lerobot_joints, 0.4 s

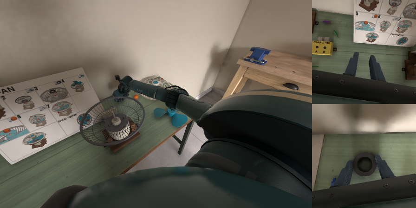R joints 59 23 -55 52 -130 53 8, 710 -211 19, 57 15 -81, 25 -97 0, 54. L joints 76 69 -55 119 -105 86 38, 484 296 267, 54 -8 -84, -14 -99 0, 27. Torso joints 374. Base. Head -38 43. Camera 94 -51 506, 57 -45 -69, -62 -78 0
{"right_j1.pos": 59.1, "right_j2.pos": 22.7, "right_j3.pos": -55.0, "right_j4.pos": 52.1, "right_j5.pos": -129.9, "right_j6.pos": 52.5, "right_j7.pos": 8.1, "right_grip.pos": 49, "left_j1.pos": 76.2, "left_j2.pos": 68.8, "left_j3.pos": -55.3, "left_j4.pos": 119.0, "left_j5.pos": -105.0, "left_j6.pos": 85.8, "left_j7.pos": 38.3, "left_grip.pos": 24, "t1.pos": 373.7, "forward.pos": 0.0, "left.pos": 0.0, "turn_left.pos": 0.0, "pan.pos": -38.5, "tilt.pos": 43.4}

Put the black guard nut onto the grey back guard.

{"right_j1.pos": 60.6, "right_j2.pos": 24.3, "right_j3.pos": -54.8, "right_j4.pos": 55.7, "right_j5.pos": -129.7, "right_j6.pos": 56.1, "right_j7.pos": 9.6, "right_grip.pos": 41, "left_j1.pos": 76.2, "left_j2.pos": 68.8, "left_j3.pos": -55.3, "left_j4.pos": 119.0, "left_j5.pos": -105.0, "left_j6.pos": 85.8, "left_j7.pos": 38.3, "left_grip.pos": 24, "t1.pos": 373.7, "forward.pos": -0.2, "left.pos": -0.1, "turn_left.pos": 0.0, "pan.pos": -38.3, "tilt.pos": 43.3}
